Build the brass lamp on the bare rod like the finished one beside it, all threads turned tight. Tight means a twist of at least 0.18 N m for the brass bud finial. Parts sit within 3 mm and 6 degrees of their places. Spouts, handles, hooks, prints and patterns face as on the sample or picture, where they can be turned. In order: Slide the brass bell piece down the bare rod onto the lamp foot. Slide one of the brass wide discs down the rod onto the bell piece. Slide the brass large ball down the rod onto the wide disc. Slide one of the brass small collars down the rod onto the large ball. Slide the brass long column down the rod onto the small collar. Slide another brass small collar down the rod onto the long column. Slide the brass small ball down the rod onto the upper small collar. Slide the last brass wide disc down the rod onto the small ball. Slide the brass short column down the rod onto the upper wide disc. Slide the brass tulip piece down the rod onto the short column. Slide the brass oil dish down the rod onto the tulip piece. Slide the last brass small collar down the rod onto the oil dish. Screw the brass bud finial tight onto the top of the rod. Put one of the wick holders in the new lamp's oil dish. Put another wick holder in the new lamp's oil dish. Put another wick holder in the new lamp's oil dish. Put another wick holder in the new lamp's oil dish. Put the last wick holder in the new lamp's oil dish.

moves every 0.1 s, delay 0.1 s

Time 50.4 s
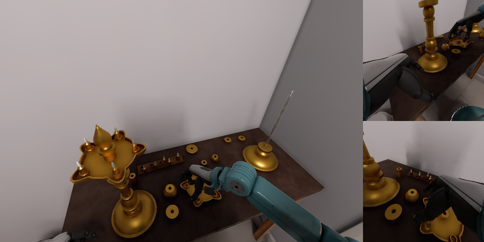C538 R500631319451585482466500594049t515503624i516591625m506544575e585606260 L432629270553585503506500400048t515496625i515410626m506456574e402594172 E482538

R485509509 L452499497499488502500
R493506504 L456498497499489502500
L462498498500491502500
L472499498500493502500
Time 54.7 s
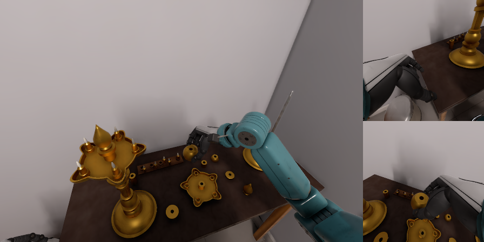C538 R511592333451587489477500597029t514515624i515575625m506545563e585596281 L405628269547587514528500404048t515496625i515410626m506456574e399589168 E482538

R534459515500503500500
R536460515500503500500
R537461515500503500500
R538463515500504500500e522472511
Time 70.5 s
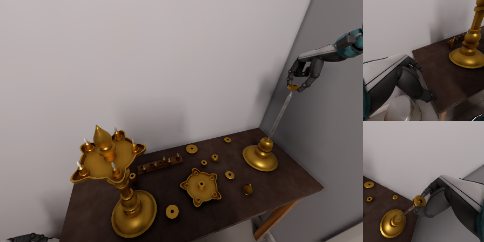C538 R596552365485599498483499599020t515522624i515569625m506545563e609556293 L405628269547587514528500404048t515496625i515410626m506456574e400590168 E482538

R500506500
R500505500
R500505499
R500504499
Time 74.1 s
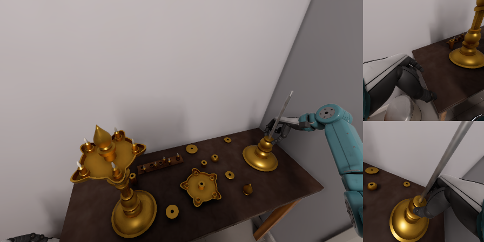C538 R597613365465593494483500599023t515520624i515571626m506545563e604585278 L405628269547587514528500404048t515496625i515410626m506456574e400590168 E482538

R514488495500503500500t500493500i500509500m500499504
R517484486500506499500t500495500m500498507
R519478475500509498500i500505500m500499508
R516474467500511498500m500500506
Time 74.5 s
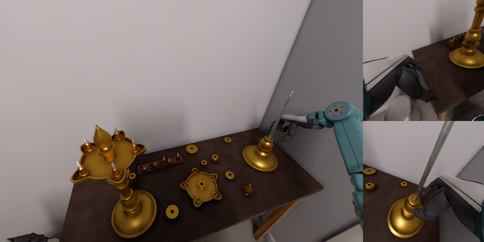C538 R603608362466594496489500599031t515514624i515579626m506543568e608585272 L405628269547587514528500404048t515496625i515410626m506456574e400590168 E482538

R499476463500510500500m500501504e504514470
R480482462500507503500
R464490468499502504500m500500502
R454496476499498505500
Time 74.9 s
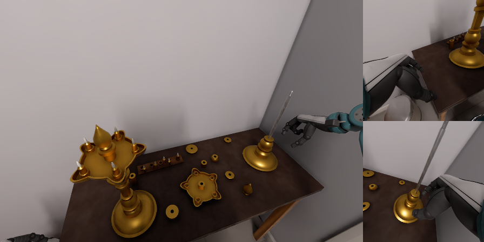C538 R600598347465594502502499600033t515514624i515580626m506544573e608591260 L405628269547587514528500404048t515496625i515410626m506456574e400590168 E482538

R449502483499496505500
R447505486499495505500
R447506490500494506500
R447507492500494506500
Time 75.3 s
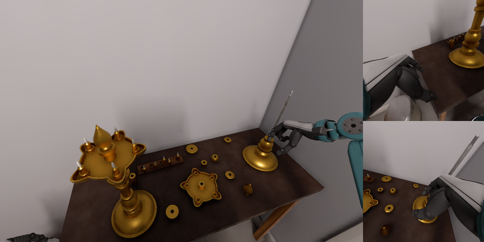C538 R578599339459591499496500600032t515514624i515580626m506543574e602598257 L405628269547587514528500404048t515496625i515410626m506456574e400590168 E482538

R447508494499493505500
R448508496499493505500e481512506
R448509497499493505500e478512507
R447510498500492505500
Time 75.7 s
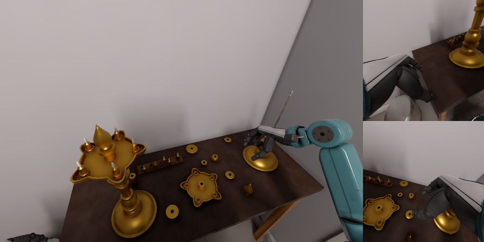C538 R556602337453588493487500599032t515514624i515580626m506543574e594602259 L405628269547587514528500404048t515496625i515410626m506456574e400590168 E482538

R447510498500492504500
R448511499499492504500
R448511500499492504500
R448512501499492504500
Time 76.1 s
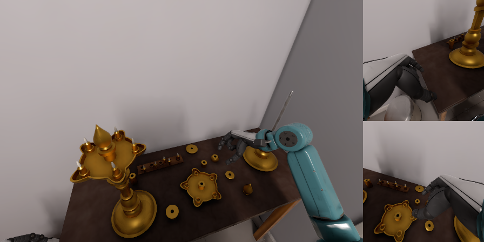C538 R533607336449585487475500597032t515514624i515580626m506543574e584606263 L405628269547587514528500404048t515496625i515410626m506456574e400590168 E482538

R448512501499493504500
R448513501499493504500e469506510
R448513501499492504500e467505510
R448514502499492503500
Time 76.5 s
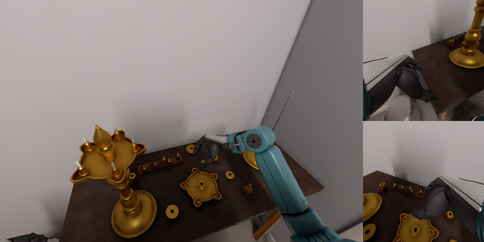C538 R511612337446582479464500593032t515514624i515580626m506543574e572608268 L405628269547587514528500404048t515496625i515410626m506456574e400590168 E482538

R448515502499492503500
R448515502499492503500e476497514
R448515501499492503500e482493517
R449516501499493502500e487490521
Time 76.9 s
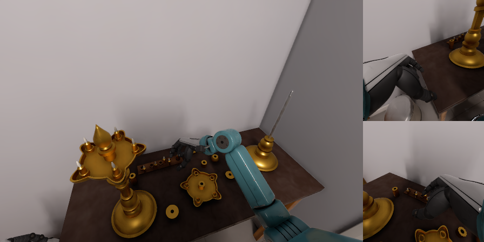C538 R488618337446579471453500588032t515514624i515580626m506543574e561607274 L405628269547587514528500404048t515496625i515410626m506456574e400590168 E482538

R449518501499493502500e488487524
R451519501499493502500e487484526
R456518500500494502500e485484524
R462516500500495501500e484485520
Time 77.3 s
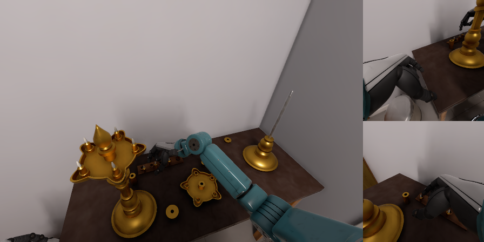C538 R467626337448577464443500582032t515514624i515580626m506543574e555600285 L405628269547587514528500404048t515496625i515410626m506456574e400590168 E482538

R472513500500497501500e486488515
R481509500500498501500e489492508
R491504499
hold
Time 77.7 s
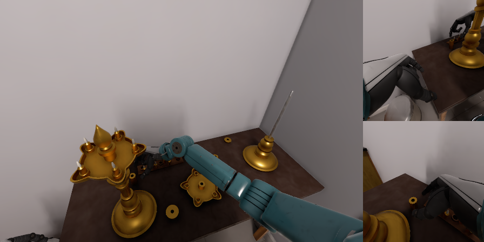C538 R456630337449577461439500579032t515514624i515580626m506543574e550597289 L405628269547587514528500404048t515496625i515410626m506456574e400590168 E482538

hold
hold
R496507499t500505500i500495500
R492513497
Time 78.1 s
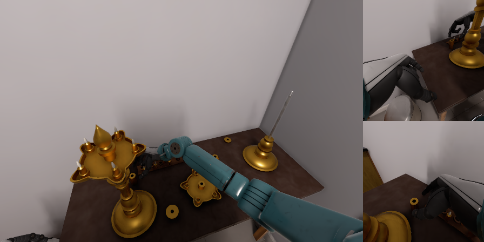C538 R455631337449577461439500580031t515515624i515579626m506543574e549597289 L405628269547587514528500404048t515496625i515410626m506456574e400590168 E482538

R490514495t500505500i500494500
R492512495t500504500i500494500
R494510497t500504500i500493500
R495508498t500504500i500493499
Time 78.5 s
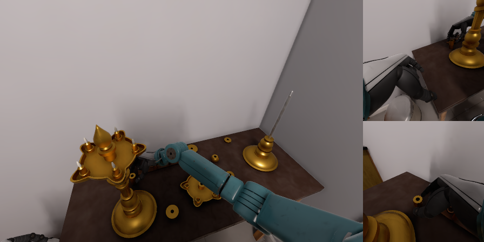C538 R452637335449576461439500580021t515520624i515571626m506543574e546598288 L405628269547587514528500404048t515496625i515410626m506456574e400590168 E482538

R496505498t500504500i500493499
R498504499t500504500i500494500
R499502499t500504500
Rt500505500i500501500
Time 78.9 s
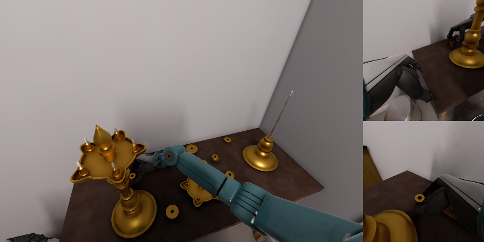C538 R451638335449576461440500580013t516525624i515564626m506543574e545598287 L405628269547587514528500404048t515496625i515410626m506456574e400590168 E482538

Rt500505500
Rt500503499i500495499
Rt500507498i501488497m500500498
Rt500511496i502483495m500500497
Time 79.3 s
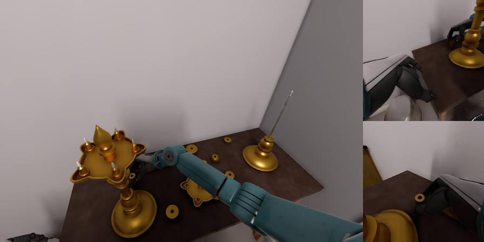C538 R451638335449577461439500580011t515527624i515563625m506543574e545598287 L405628269547587514528500404048t515496625i515410626m506456574e400590168 E482538

Rt501513496m500500497
Rt501514497m500500497
Rm500500497
Rm500500497
Rm500500497
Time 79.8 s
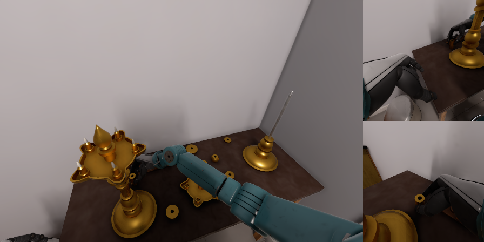C538 R451638335449577461439500580010t515527624i515562625m507544569e545598287 L405628269547587514528500404048t515496625i515410626m506456574e400590168 E482538

hold
Rm500500497
R500498500
R501495500t502514496m500500497
R506489500500501500500
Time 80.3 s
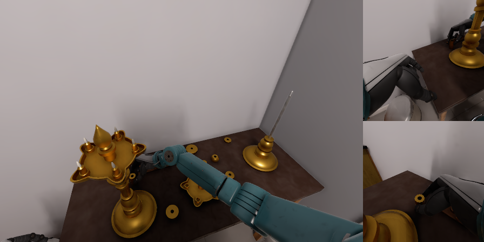C538 R451638335449577461439500580010t515527624i515562625m507544565e545598287 L405628269547587514528500404048t515496625i515410626m506456574e400590168 E482538

R513484499
R522476499500503500500m500501499
R528469499500504500500
R534464499499505500500
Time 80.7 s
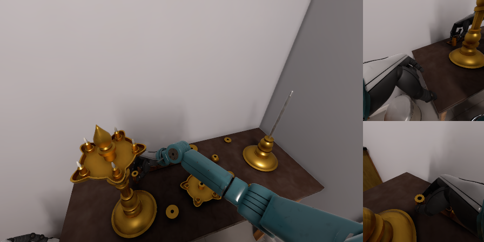C538 R457630334448577463442500582010t515528624i515562625m507544563e555599286 L405628269547587514528500404048t515496625i515410626m506456574e400590168 E482538

R537462499499506500500
R539461501500507500500
R539460502500507500500
R539460503500508500500
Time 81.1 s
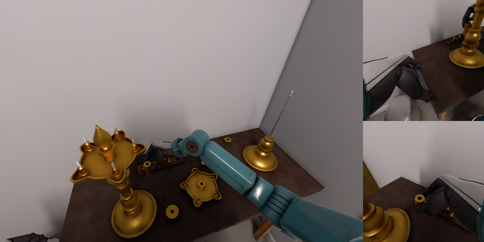C538 R473614334444577468450500587010t515528624i515562625m507545563e569599286 L405628269547587514528500404048t515496625i515410626m506456574e400590168 E482538

R539460503499509500500
R539461503499510500500
R540461504500510500500
R540461506500511500500
